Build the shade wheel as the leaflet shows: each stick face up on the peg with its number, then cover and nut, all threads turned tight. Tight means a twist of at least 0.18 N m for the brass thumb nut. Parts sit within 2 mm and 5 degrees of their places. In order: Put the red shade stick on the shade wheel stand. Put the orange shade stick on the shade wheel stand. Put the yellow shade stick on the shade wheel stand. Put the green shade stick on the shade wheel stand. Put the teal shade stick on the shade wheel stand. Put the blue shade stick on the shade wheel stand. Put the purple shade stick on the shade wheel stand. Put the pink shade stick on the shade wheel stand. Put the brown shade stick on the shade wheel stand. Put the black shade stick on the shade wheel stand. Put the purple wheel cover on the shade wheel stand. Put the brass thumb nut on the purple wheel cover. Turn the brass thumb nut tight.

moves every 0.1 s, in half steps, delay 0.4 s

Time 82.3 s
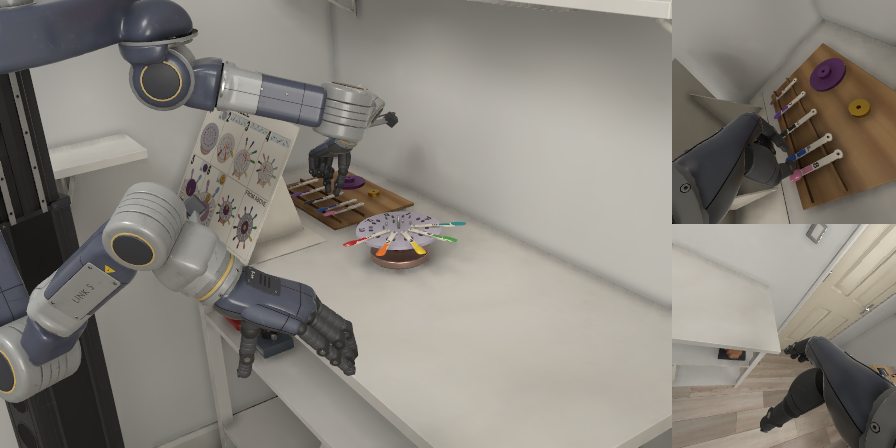C524 R476625431508599510600491504096t515488623i521606624m504606625r487607622l472604602e393627446 L482661654486598488557498418005t515468624i515438626m506457574r491460566l479461560e492590563

hold
hold
hold
hold
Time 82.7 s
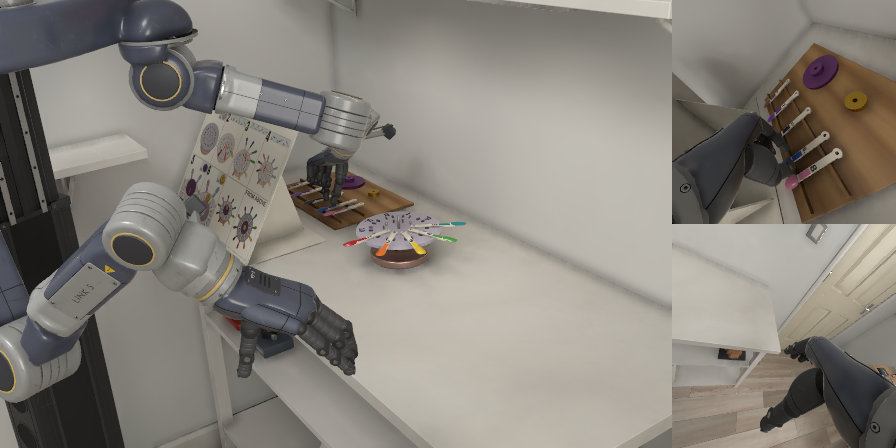C524 R476625431508599510600491504096t515488623i521606624m504606625r487607622l472604602e393627446 L481666655485598491552500415005t515468624i515438626m506457574r491460566l479461560e491594562

hold
L497510500
L496520499
L496520499
L498514499
L498508499
hold
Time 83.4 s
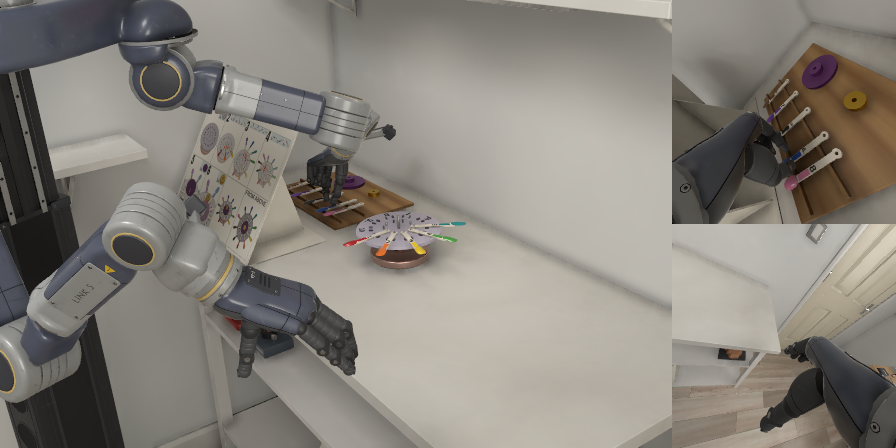C524 R476625431508599510600491504096t515488623i521606624m504606625r487607622l472604602e393627446 L481667655485598491552500415005t515468624i515438626m506457574r491460566l479461560e490594562

hold
hold
Lt500496500i501506500
hold
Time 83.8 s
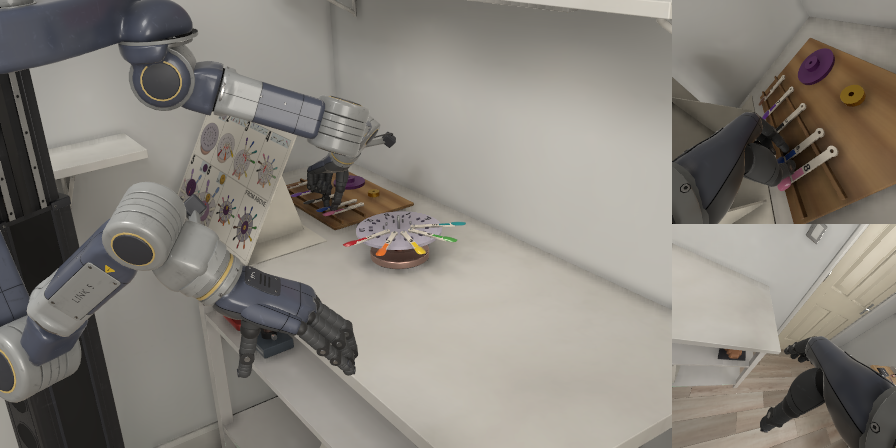C524 R476625431508599510600491504096t515488623i521606624m504606625r487607622l472604602e393627446 L481671655485598491552500415005t515468624i515438626m506457574r491460566l479461560e490596563

Lt500496500i501507499
Li501506499
L497498500t500496499m500500499l500500499
Lt501493498i501507498m500500497r499500497l501500497
hold
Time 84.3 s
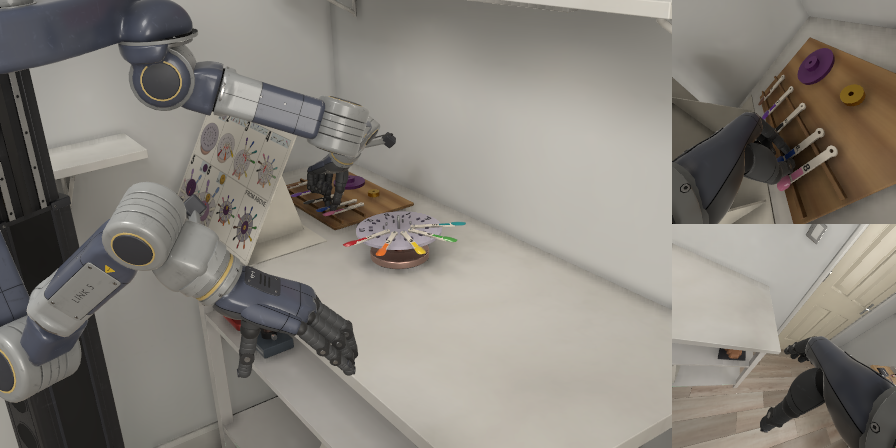C524 R476625431508599510600491504096t515488623i521606624m504606625r487607622l472604602e393627446 L481671655485598491552500415001t515465624i516443626m506457574r491460566l479461560e490596563

Lt501492498i501508498m500500497r500500497
Lm500500497r500500497l500500497
Lm500500497
hold
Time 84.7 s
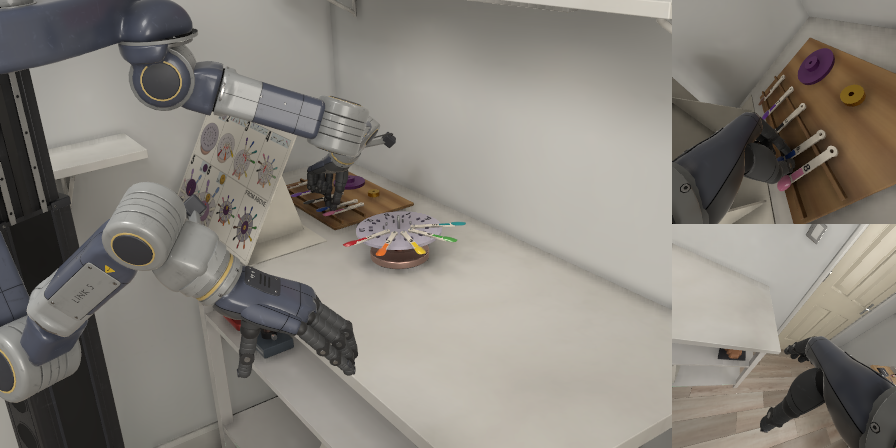C524 R476625431508599510600491504096t515488623i521606624m504606625r487607622l472604602e393627446 L481671655485598491552500415000t515465624i516444626m506457572r490460564l479461558e490596563

Li501508497m500500498r500500498l501500500
hold
hold
Lt501494498i501506498
hold
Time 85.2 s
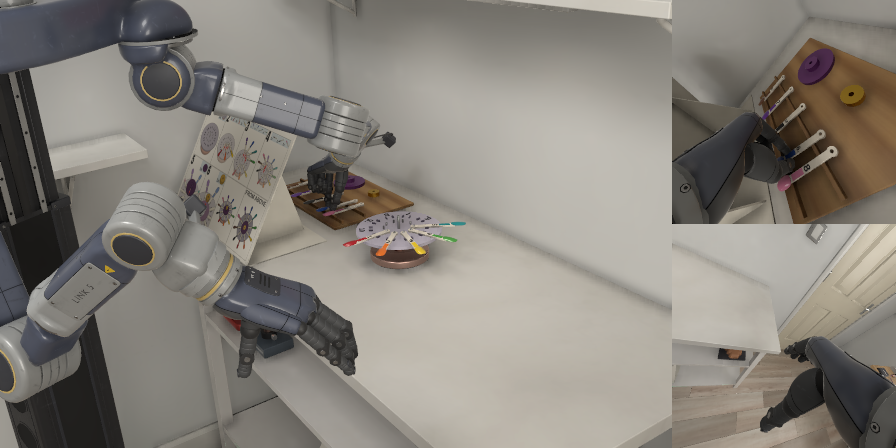C524 R476625431508599510600491504096t515488623i521606624m504606625r487607622l472604602e393627446 L481671655485598491552500415000t515465625i516444626m506457569r490460561l479461555e490596563

hold
hold
hold
hold
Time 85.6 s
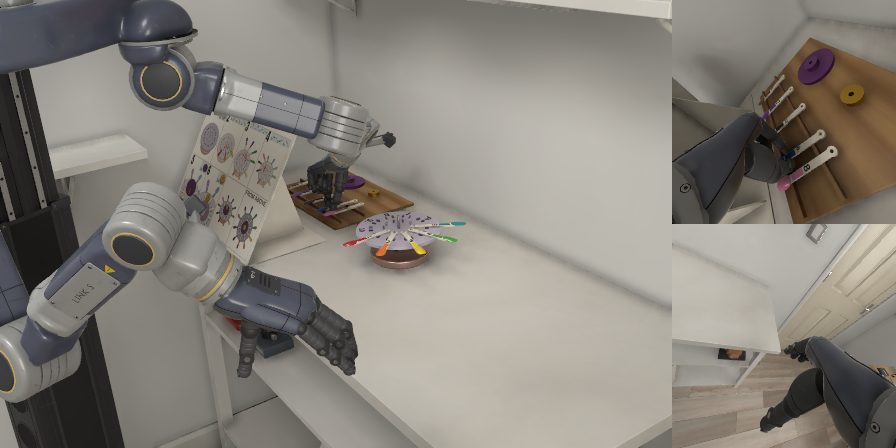C524 R476625431508599510600491504096t515488623i521606624m504606625r487607622l472604602e393627446 L481671655485598491552500415000t515465625i516444626m506457568r490460560l479461555e490596563

hold
L498478499500498500500
L500460497498494499500
L504460493497484497500
L506470490497474497500
L510478488495468496500
